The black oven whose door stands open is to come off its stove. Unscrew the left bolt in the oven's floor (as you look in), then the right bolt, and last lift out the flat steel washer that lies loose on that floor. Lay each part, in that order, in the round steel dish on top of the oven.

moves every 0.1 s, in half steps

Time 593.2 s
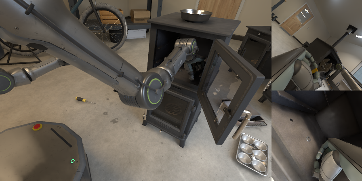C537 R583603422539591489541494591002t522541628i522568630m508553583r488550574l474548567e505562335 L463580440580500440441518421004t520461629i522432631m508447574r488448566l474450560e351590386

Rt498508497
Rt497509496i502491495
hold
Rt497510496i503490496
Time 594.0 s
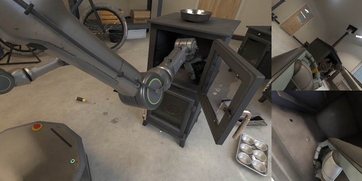C537 R583603422539591489541494591000t513544629i530564630m508553583r488550574l474548567e505562335 L463580439580500440441518421004t520461629i522432631m508447574r488448566l474450560e351590386

Rt500506498i499494498
Rt497501498i502500499
Rt494498499i503503500
Rt496497499i502504500
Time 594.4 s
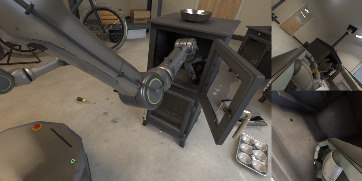C537 R583603422539591488541494591000t509543628i532564628m508553583r488550574l474548567e505562335 L463580440580500440441518421004t520461629i522432631m508447574r488448566l474450560e351590386

Rt502494500i498506501
Rt509495500i494507502
Rt511496500i491506502
Rt499501500i501499500
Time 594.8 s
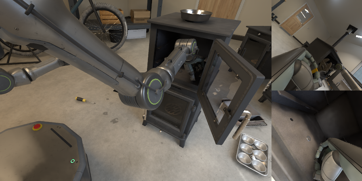C537 R583603422539591488541494591007t518538628i524571630m508553583r488550574l474548567e505562335 L463580440580500440441518421004t520461629i522432631m508447574r488448566l474450560e351590386

Rt501500501i499502500m500499503r500499502l500499501
Rt504500501i496503500m499499505r500500502l500500502
Rt506499500i493505500r500500502
Ri496502500m500500503r500500502l501500502
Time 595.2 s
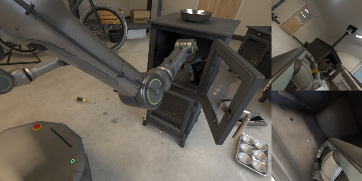C537 R583603422539591488541494591007t520538628i521574630m507552588r488550576l474548568e505562335 L463580440580500440441518421004t520461629i522432631m508447574r488448566l474450560e351590386

R497494501501500498500
Rr500499501
Rr500499501l500499501
R497496501
Rr500499501
Rl501500501
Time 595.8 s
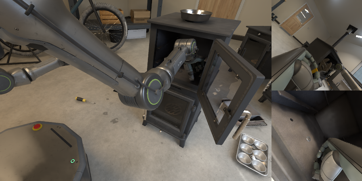C537 R583603422540591489541494591008t520538628i521575630m508552588r488548578l474547571e504562335 L463580440580500440441518421004t520461629i522432631m508447574r488448566l474450560e351590386

hold
Rt500501500i500498500
Rt500504500i501495500
Rt500504500i501495500
Ri501495500
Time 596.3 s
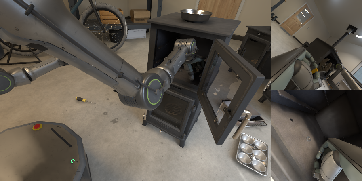C537 R583603422540591489541494591003t520540628i522570630m508552588r489548579l475547571e504562335 L463580439580500440441518421004t520461629i522432631m508447574r488448566l474450560e351590386

Rt500498500i500495500
Ri500495500
Rt500501499i500499499
Rt501504498i501497497m500500498r500500498l500500498
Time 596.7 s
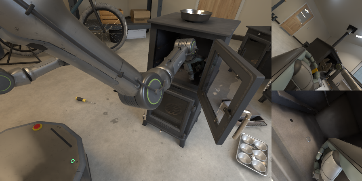C537 R583603423540591489541494591002t520539628i522567630m508552588r489548579l475547571e504562335 L463580440580500440441517421004t520461629i522432631m508447574r488448566l474450560e351590386

Rm500500496r500500496l500500497
Rt501505499i501495498
Rt500505499m500500496r500500496l500500497
Ri501494497m500500496r500500497l501501497
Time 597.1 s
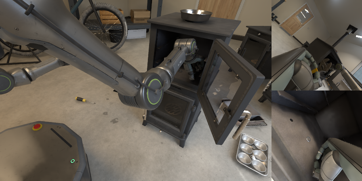C537 R583603422540591489541494591001t521541628i522568630m508552583r489548574l475547567e504562335 L463580440580500440441518421004t520461629i522432631m508447574r488448566l474450560e351590386

Rt500506498i501493497m500500496r500500497l501501497
Rt500507497i501492496m500500496r500501497l501501497
Rm500500496r500501497
Rm500500496r499501497l500500497
